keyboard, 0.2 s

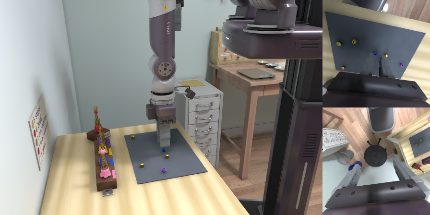R 63 101 1117, 0 100 0, -9 0 -100, 94. L -1 387 700, 0 100 0, 25 0 -97, 21. Base. Camera 431, -1 37 93, 100 2 0

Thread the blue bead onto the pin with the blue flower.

L> d2 f1 w2
